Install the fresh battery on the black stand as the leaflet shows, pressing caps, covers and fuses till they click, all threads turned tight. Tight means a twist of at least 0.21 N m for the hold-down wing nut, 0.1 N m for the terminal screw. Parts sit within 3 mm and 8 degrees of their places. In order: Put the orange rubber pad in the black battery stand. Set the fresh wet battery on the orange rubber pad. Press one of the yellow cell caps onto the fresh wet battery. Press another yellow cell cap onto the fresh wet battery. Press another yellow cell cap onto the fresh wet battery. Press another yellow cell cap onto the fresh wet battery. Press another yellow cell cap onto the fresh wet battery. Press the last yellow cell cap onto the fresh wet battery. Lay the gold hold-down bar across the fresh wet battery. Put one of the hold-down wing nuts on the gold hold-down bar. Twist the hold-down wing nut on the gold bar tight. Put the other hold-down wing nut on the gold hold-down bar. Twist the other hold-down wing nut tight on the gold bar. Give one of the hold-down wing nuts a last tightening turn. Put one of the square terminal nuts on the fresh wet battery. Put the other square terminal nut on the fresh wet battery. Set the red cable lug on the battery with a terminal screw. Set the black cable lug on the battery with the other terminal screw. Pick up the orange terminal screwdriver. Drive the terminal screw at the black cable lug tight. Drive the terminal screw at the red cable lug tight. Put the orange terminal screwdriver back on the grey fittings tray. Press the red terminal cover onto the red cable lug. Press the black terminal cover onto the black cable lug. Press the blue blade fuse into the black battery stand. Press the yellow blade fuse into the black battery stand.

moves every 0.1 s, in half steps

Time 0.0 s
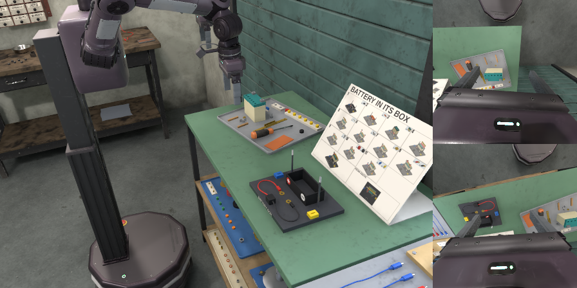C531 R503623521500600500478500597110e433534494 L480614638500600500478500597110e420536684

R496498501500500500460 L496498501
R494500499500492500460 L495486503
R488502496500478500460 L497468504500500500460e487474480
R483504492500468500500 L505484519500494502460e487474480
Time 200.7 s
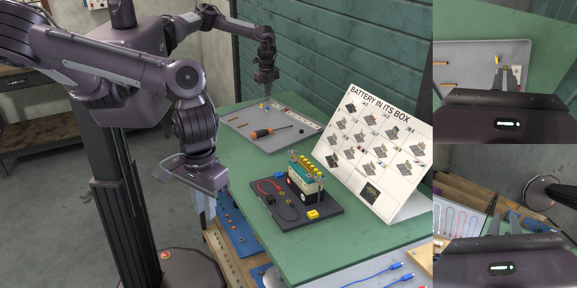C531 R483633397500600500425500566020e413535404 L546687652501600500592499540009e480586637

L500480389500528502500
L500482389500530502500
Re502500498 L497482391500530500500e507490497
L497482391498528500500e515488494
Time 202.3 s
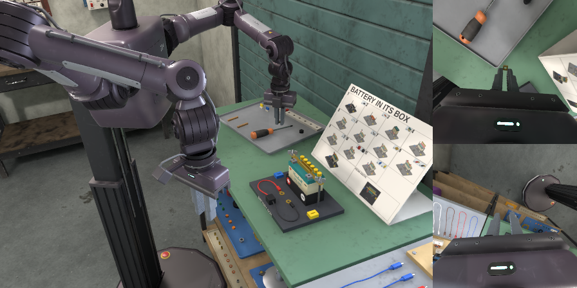C531 R484633396500600500425500566020e413535404 L547672556500600500589500454009e506577615

L499480393500528500500e548482418
L499482393498528500500e543488413
L499482393498530500500e535472410
L499482395500530500500e530472401
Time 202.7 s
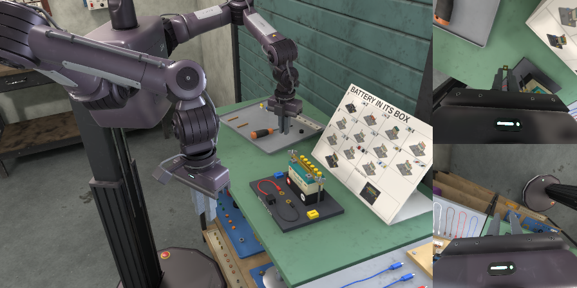C531 R484633396500600500425500566020e413535404 L547668532500600500576500435009e515572596

L499482395500528498500e524486400
L499484393498528498500e518498404
L499488393498528500500e510496398
L499492393500530500500e503500391
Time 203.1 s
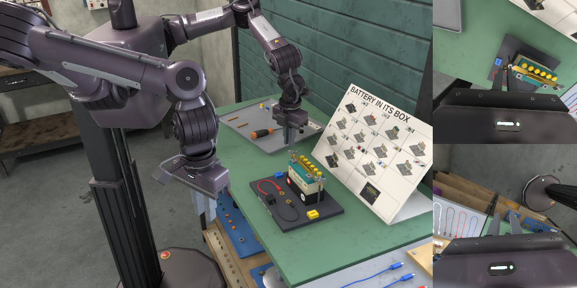C531 R483633396500600501425500566020e413535404 L547665510500600500563500422009e519570574

L499494395500530500500e496504388
L497498393498528500500
L499498395498528500500
L498502399498528500500
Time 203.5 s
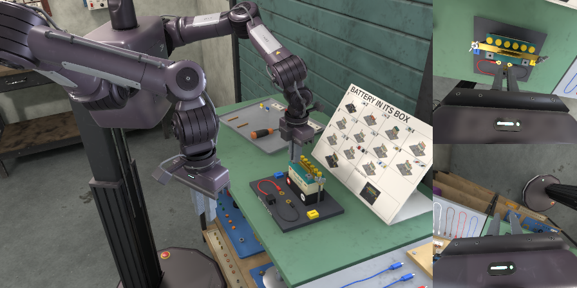C531 R483633396500600500425500566020e413535404 L547665486499600500544500410009e517571550

L499514421498522498500
L499528447498514498500
L499536476
L499536496500502500500
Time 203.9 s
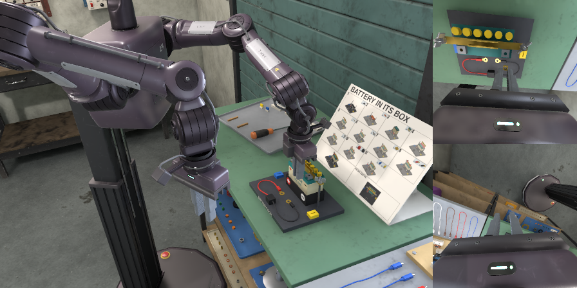C531 R483633396500600501425500566020e413535404 L547672473500600500533500406009e512577535

L499522504
L497506504
hold
hold
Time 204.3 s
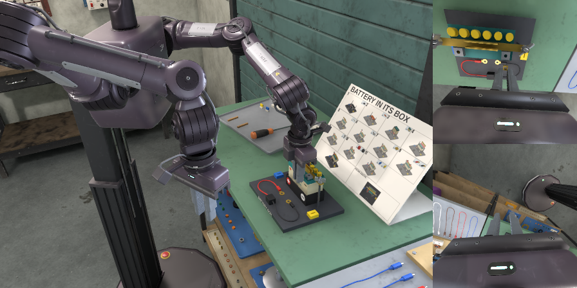C531 R483633396500600501425500566020e413535404 L548674473500600500532500405009e511579534

hold
L497498504
L497498506
L497500508
hold
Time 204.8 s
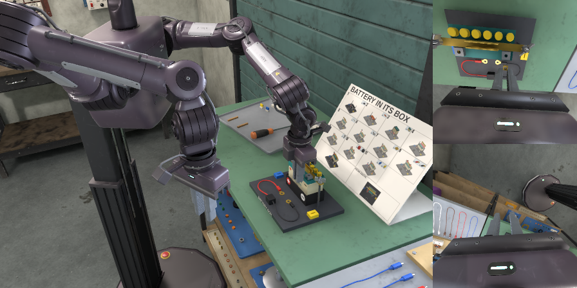C531 R483633396500600501425500566020e413535404 L548674473500600500532500405009e511579535

L497498506
hold
hold
L505502507
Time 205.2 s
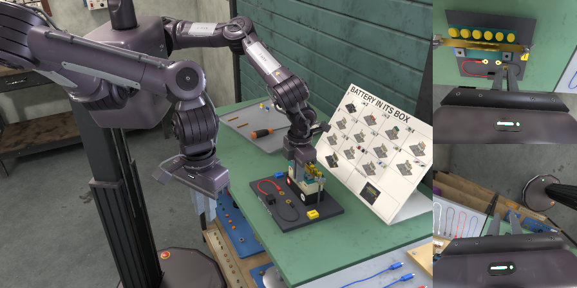C531 R483633396500600501425500566020e413535404 L548674474500600500532500405009e511579535

L513506508
L511508508
L503504507
L503500507
